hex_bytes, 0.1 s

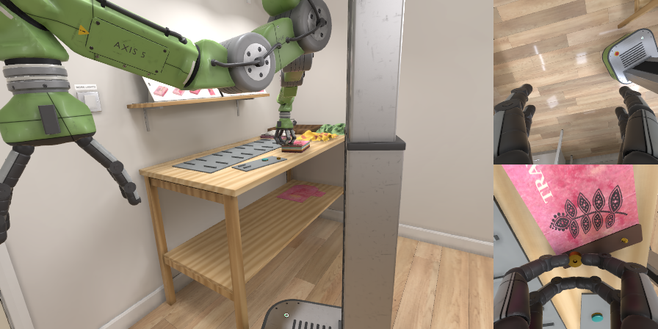R 184 285 1435, -8 99 -8, 64 -1 -77, 14, tips 18 -15 130, 18 15 130, -18 5 129, -18 -5 129. L -243 129 328, 0 100 0, 80 0 61, 126, tips 18 74 147, 18 -74 147, -18 -74 147, -18 74 147. Base. Camera 324, -2 25 97, 100 7 0

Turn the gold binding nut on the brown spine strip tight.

800800800800800800FFF8008008008007F37F48007F37F38008137F5800800800800800800000800800800800800800800800800800800800800800800
